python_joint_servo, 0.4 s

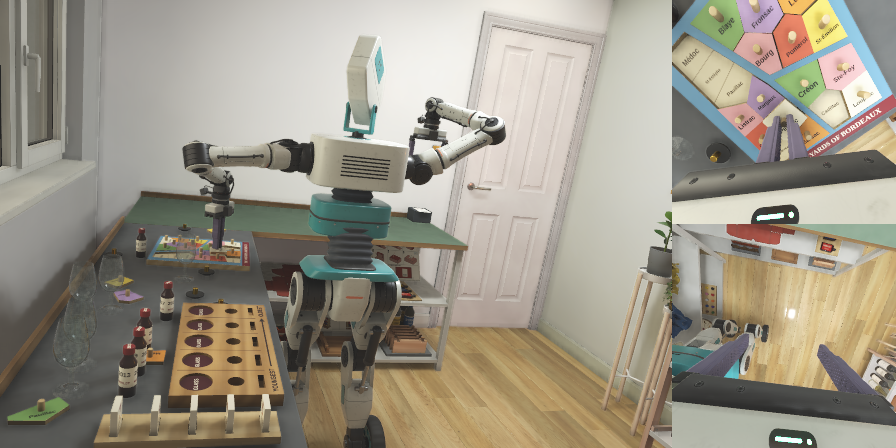R joints 17 124 12 115 -47 101 -152, 282 -373 423, 0 0 -100, 0 -100 0, 128. L joints 98 109 -124 128 -109 71 -102, 236 446 55, 1 0 -100, 82 -57 1, 11. Torso joints 375. Base. Camera -1669 540 614, 94 -27 -22, -25 -96 13
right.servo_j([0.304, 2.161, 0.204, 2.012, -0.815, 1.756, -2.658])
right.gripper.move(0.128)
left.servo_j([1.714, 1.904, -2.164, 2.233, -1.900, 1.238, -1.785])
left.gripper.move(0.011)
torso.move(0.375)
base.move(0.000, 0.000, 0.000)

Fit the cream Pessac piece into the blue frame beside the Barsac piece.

right.servo_j([0.302, 2.161, 0.205, 2.011, -0.816, 1.755, -2.659])
left.servo_j([1.711, 1.991, -2.162, 2.222, -1.860, 1.150, -1.886])
left.gripper.move(0.000)
